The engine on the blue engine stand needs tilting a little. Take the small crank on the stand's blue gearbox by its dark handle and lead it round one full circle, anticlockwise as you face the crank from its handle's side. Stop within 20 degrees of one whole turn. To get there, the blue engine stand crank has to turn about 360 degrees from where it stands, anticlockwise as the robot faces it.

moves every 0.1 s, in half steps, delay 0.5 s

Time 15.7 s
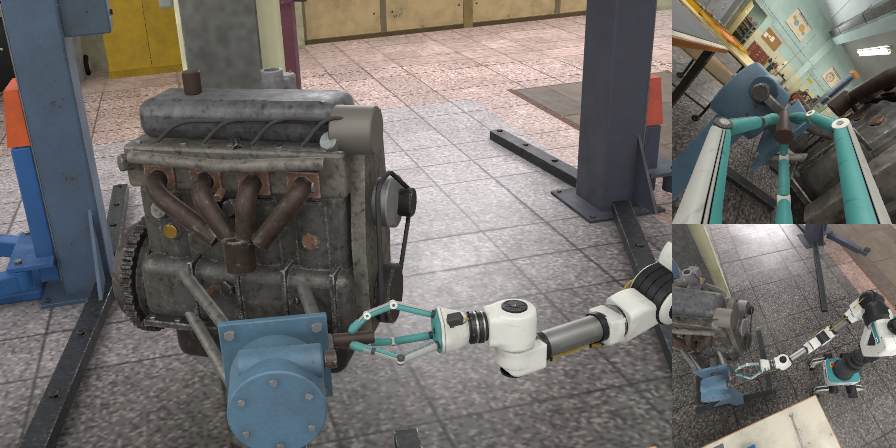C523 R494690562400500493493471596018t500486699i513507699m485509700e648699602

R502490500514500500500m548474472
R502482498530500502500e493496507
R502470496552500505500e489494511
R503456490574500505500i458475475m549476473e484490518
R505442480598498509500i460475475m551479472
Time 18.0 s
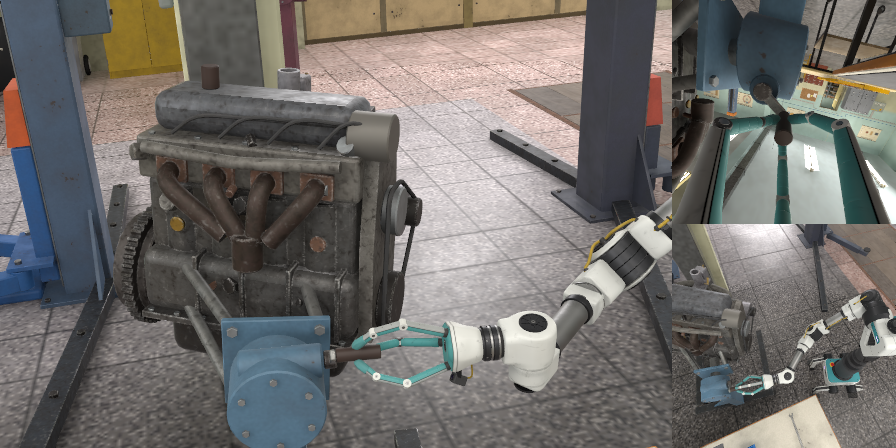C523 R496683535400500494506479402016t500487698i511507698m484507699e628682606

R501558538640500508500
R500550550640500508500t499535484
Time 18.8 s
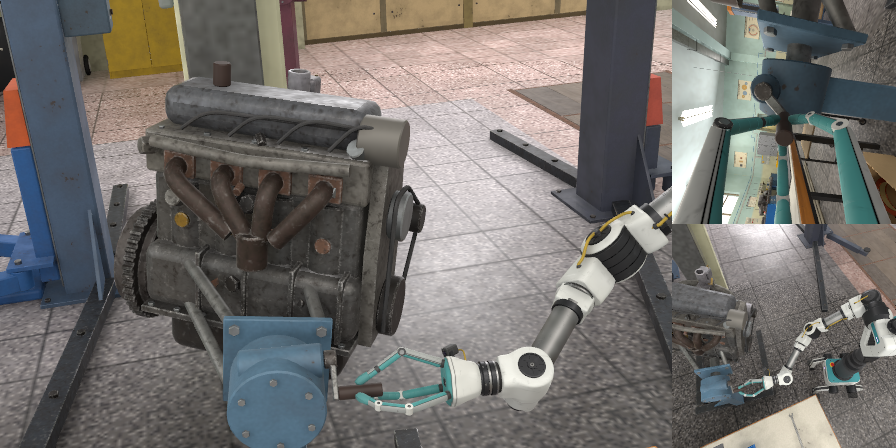C523 R495702539400499493501596471016t500488698i511507698m483507699e624678608

R498460562640500512500t498533485i459472474
R499448554640500512500t498533485
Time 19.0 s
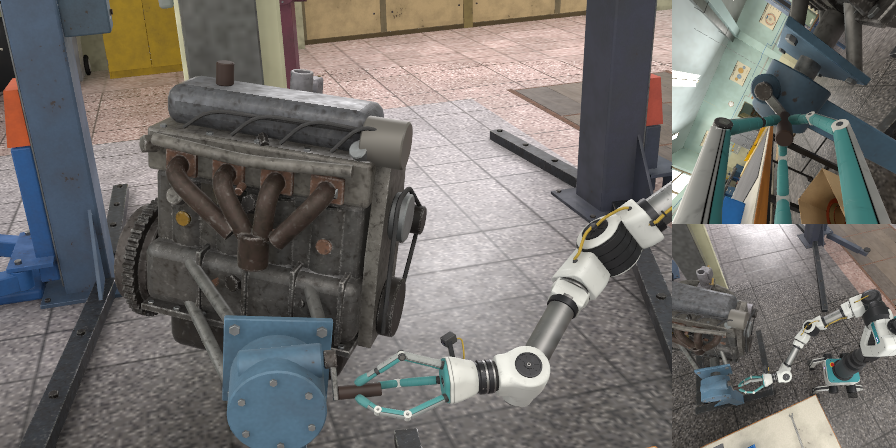C523 R495704543400499492499600508016t500488698i511508698m483507699e623676612

R500438544638500512500t498533485m554483470
R500436532626502510500t498533485
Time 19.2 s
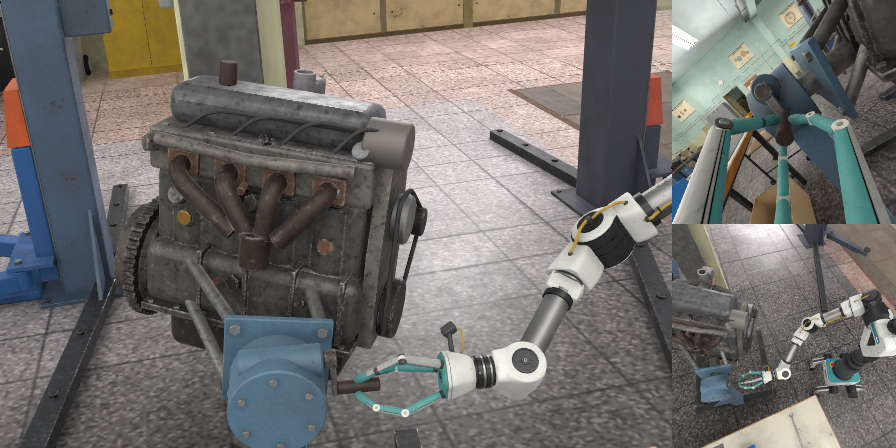C523 R495705549400500492496590544016t500488698i511508699m484508699e622674617

R501440520610500508500t498533485e474430527
R503450510588500507500t498533485m554482470e478440515
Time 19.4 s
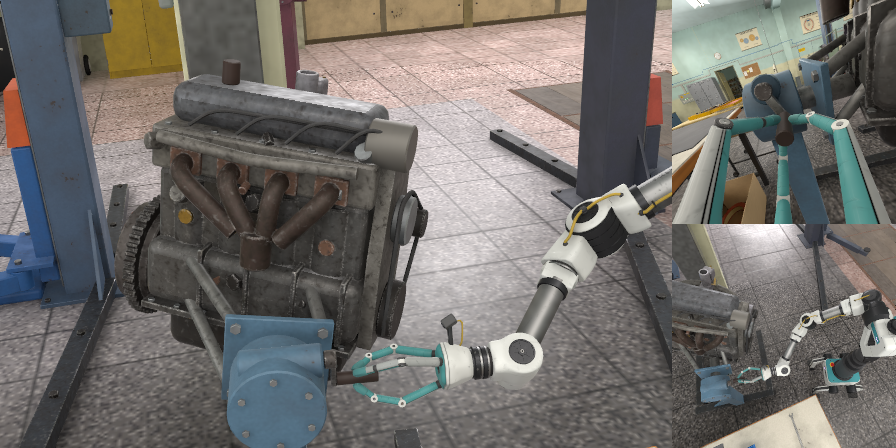C523 R494703554400500493495568573016t500488698i511508699m484508699e620671623

R503460504568500507500t498533485e483452508
R504474502542500503500t498533485e488472502
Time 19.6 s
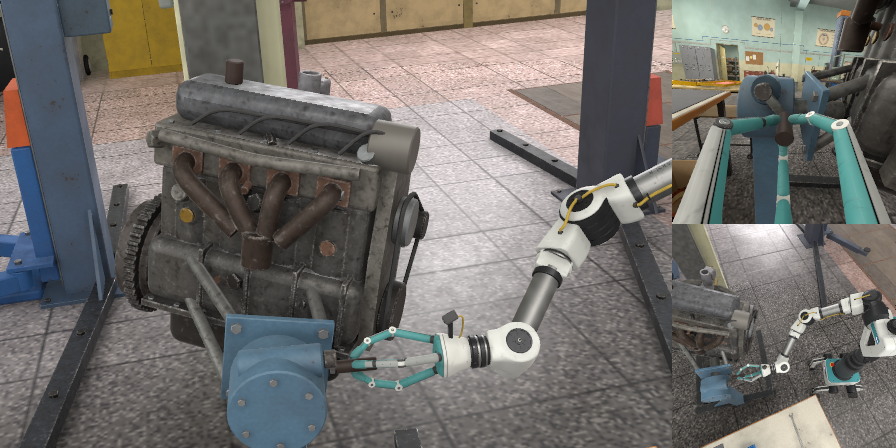C523 R494700558400500492493536593016t500488698i511508699m484508699e618666628

Rt498533485e494486499
R504490501510500501500t498533485m554478468
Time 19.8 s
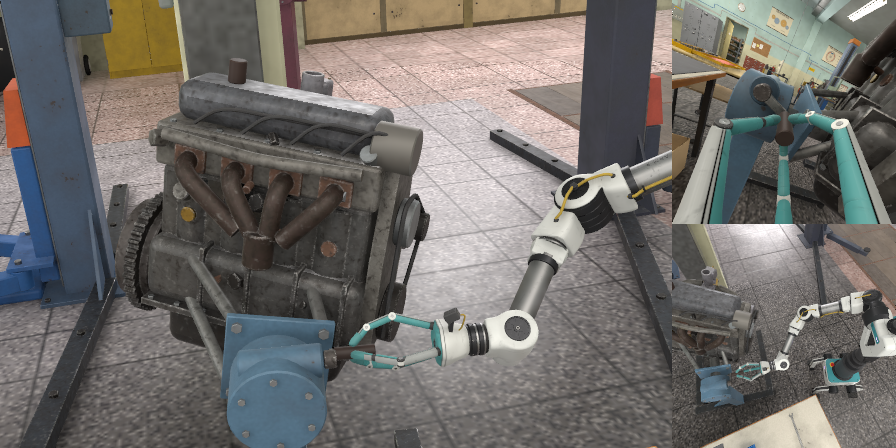C523 R494695561400500493493503600016t500488698i511507699m484509699e616661632

Rt498533485i458474474
Rt498533485
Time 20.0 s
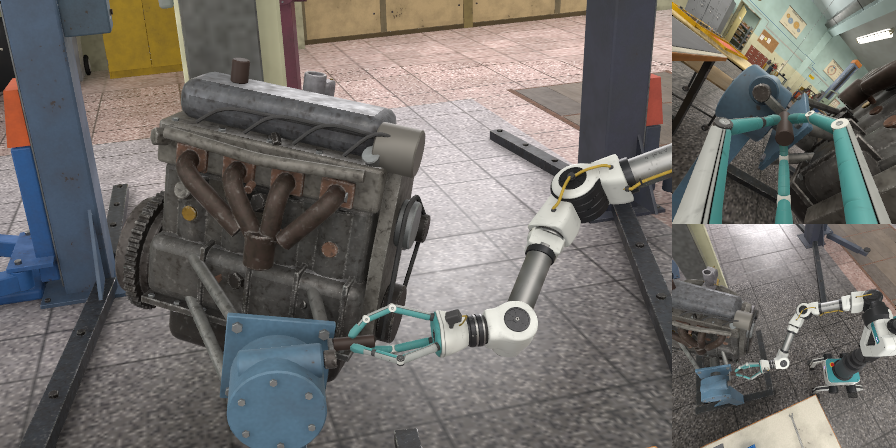C523 R494691561400500492492480598016t500488698i512506699m485509699e615656634

Rt498533486i458475475m553478469
R504498501t499525490i467480483m541481479
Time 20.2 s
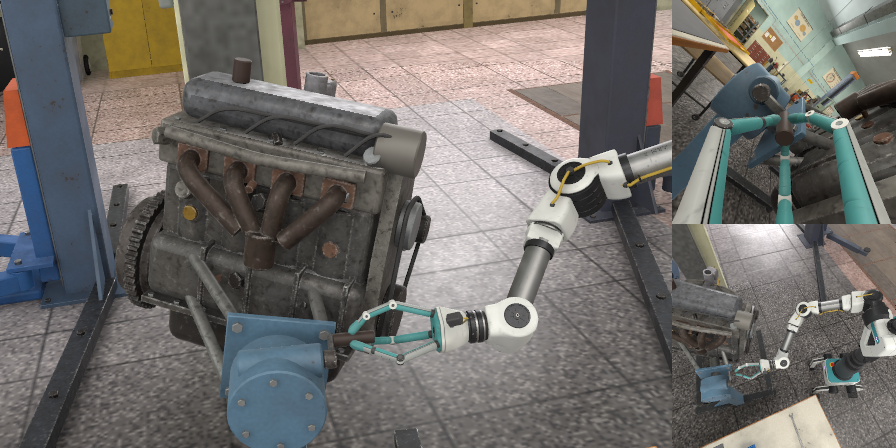C523 R494690562400500493493469595016t500488698i512506699m486510699e613653635

Rt499509497i488493496m515494495
R506498501t500499500i501500500m500501500
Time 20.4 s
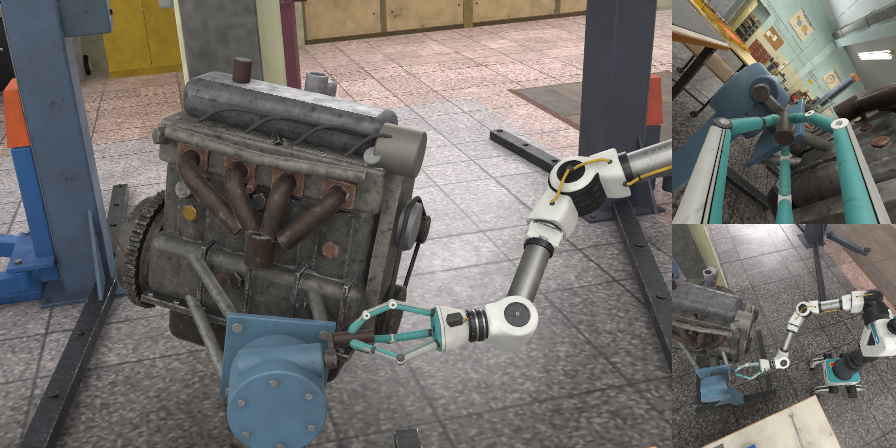C523 R494690562400500493493467594016t500488698i512506699m486510699e613652635

R508498499i501501500m499501500
R512498500t500499500i501501500m499502500
R524498499t500500499i501501499
R540498501t500495500i505503500m496502500
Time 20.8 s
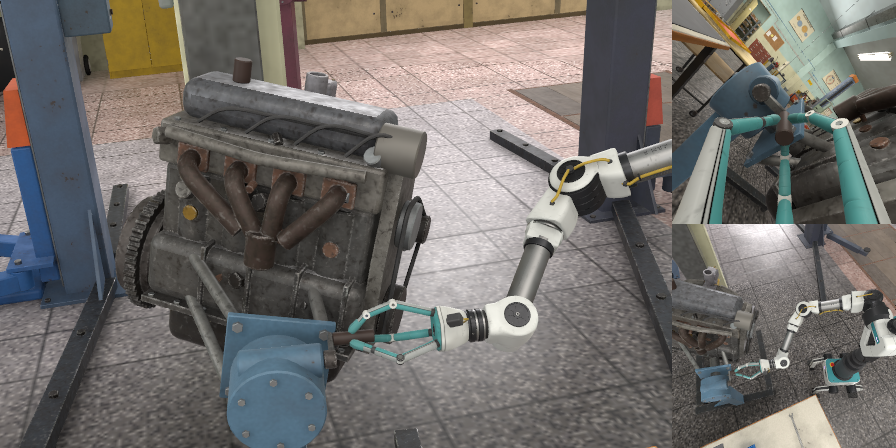C523 R494690562400500493493466594016t500487698i512506699m485510699e613652635

R562498502t500487500i511507500m491504500
R582498505t500482501i514509501m487507500
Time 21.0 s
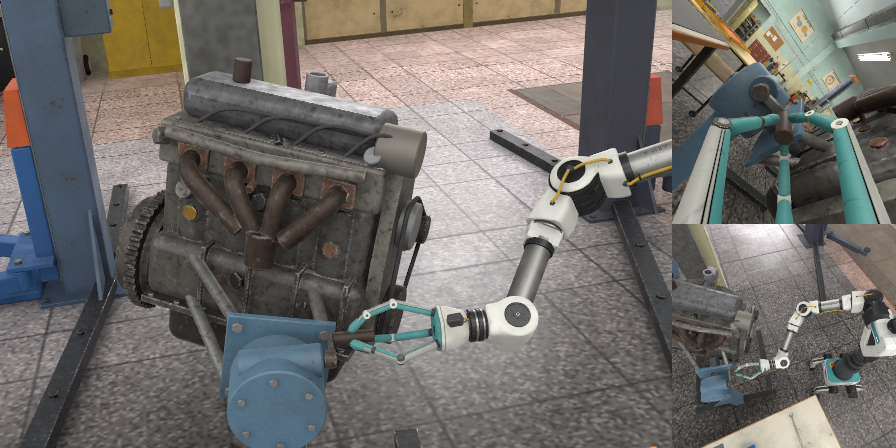C523 R494690562400500493493466594019t500485699i513506699m484510700e613652635

R596498504t500483500i515509500m486507499
R602498505t500490500m491504500
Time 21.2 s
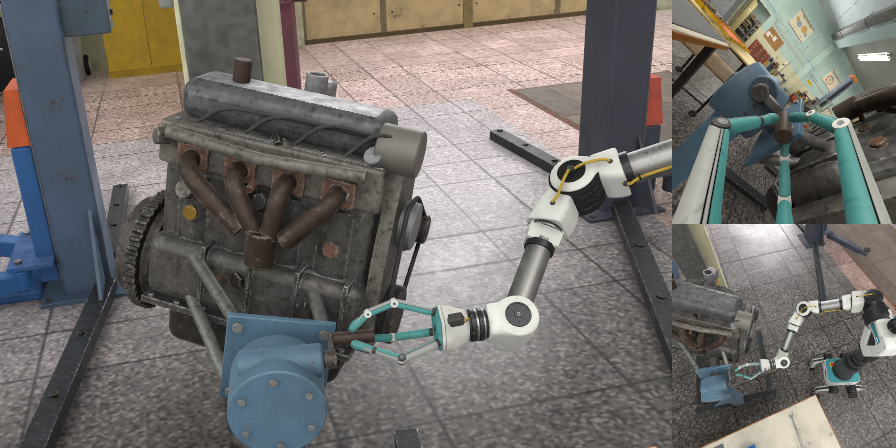C523 R495689562400500493493466594022t500484699i514507699m483511700e613652635

R590498504t500496500
R572498503e511504528
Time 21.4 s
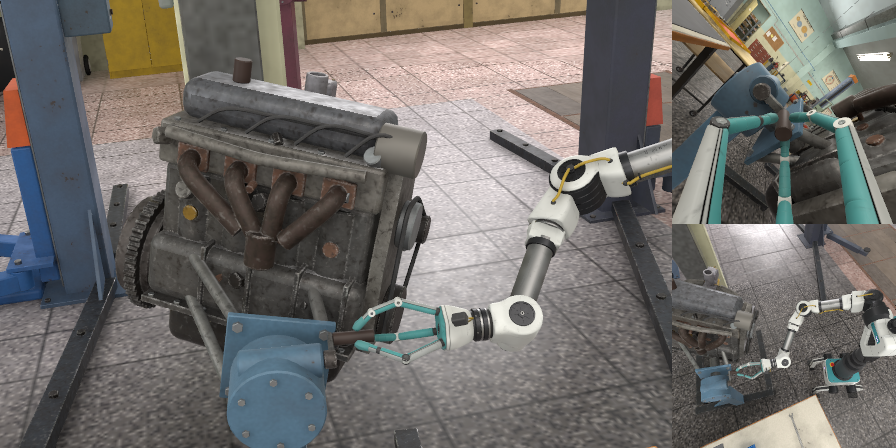C523 R497689562400500493493466594025t500482699i515508699m482512700e614652636

R546496502
hold
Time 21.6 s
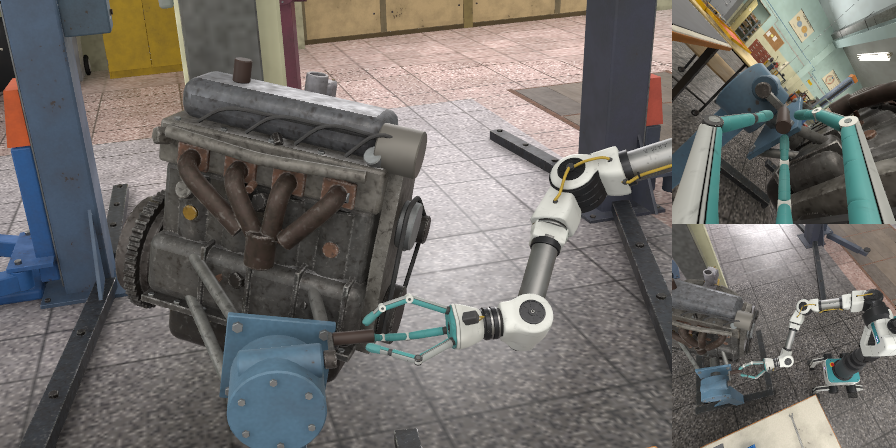C523 R503689563400500492493466594045t500471699i524514699m475515700e615652640

hold
hold
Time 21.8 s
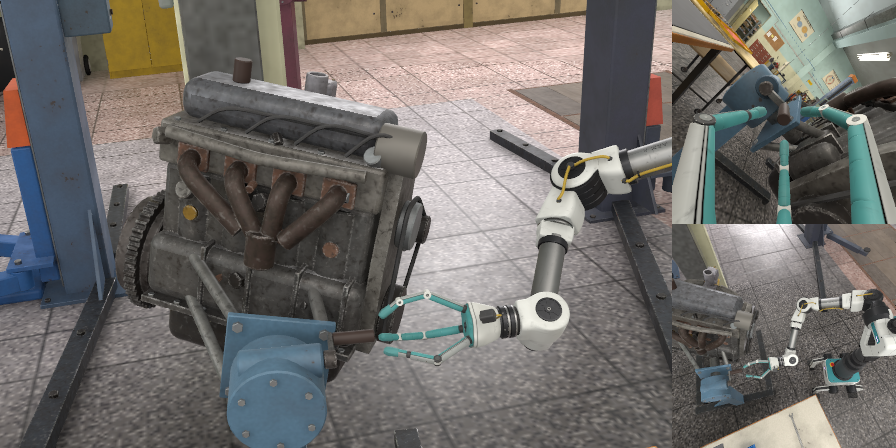C523 R510690563400500492493466594063t500462699i532518699m467519699e617653644

hold
hold
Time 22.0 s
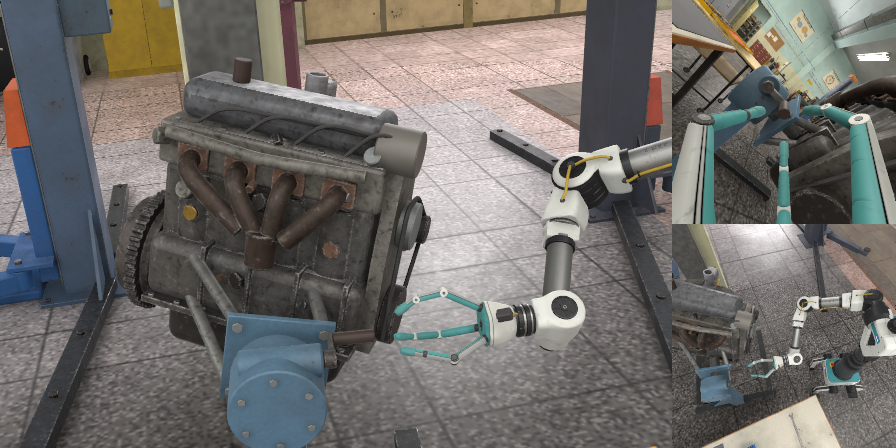C523 R517690563400500492493466594066t500461699i534519699m466520700e618654646

hold
hold
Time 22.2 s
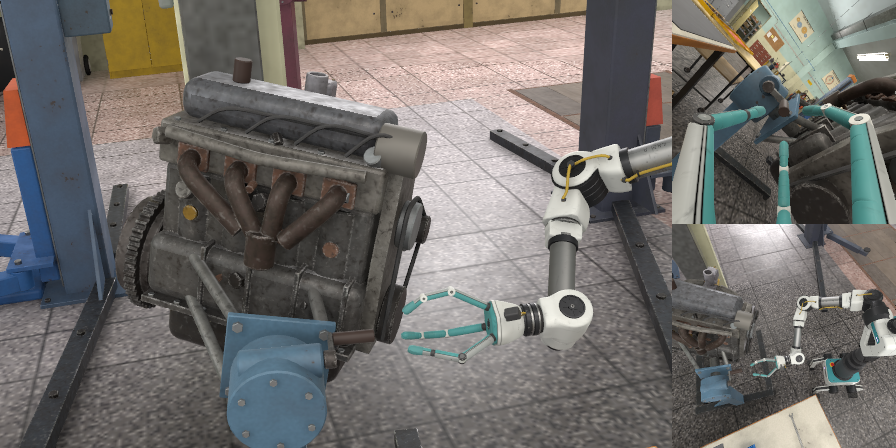C523 R519689564400500492493466594066t500461699i534519699m466520700e618653647

hold
hold
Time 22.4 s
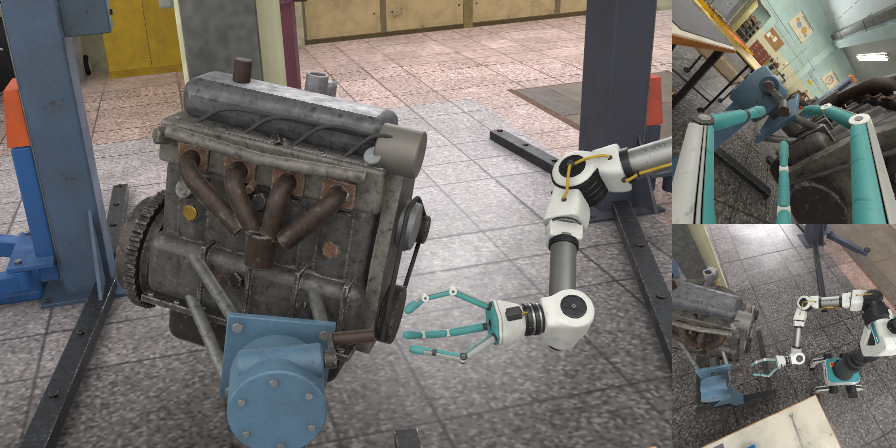C523 R520689564400500493493466594066t500461699i534519699m466520700e618653647

hold
hold
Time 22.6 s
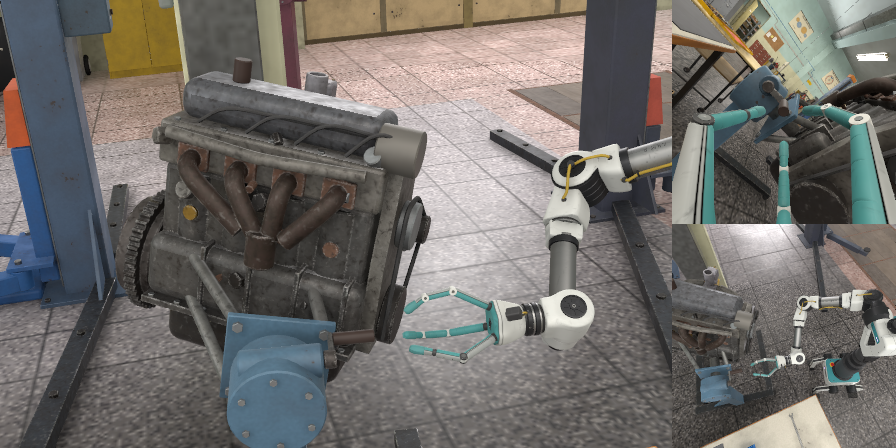C523 R520689564400500493493466594066t500461699i534519699m466520700e618653647

hold
hold
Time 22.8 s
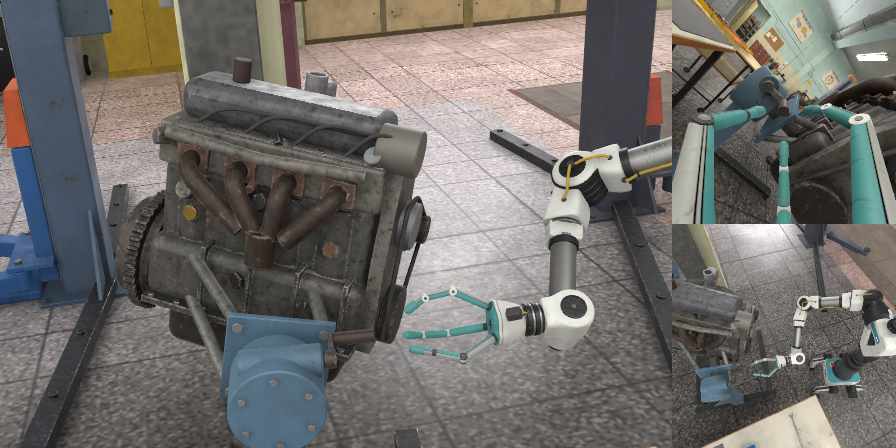C523 R520689564400500493493466594066t500461699i534519699m466520700e618653647

R502498498
hold
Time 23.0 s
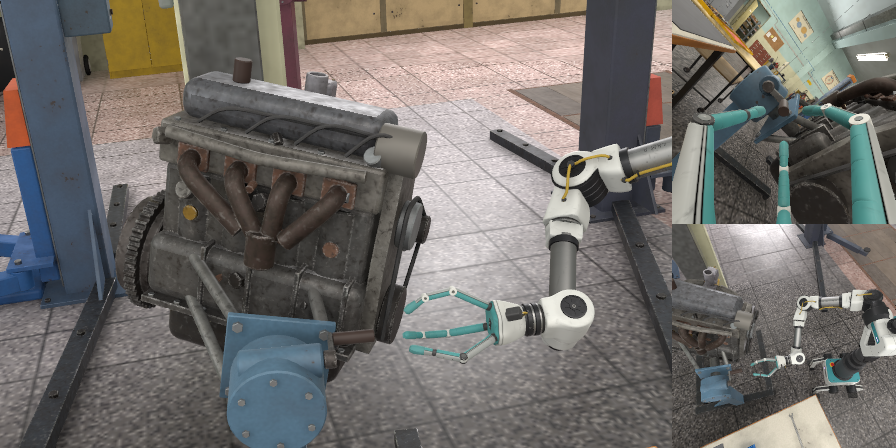C523 R520689564400500493493466594066t500461699i534519699m466520700e618653647

done
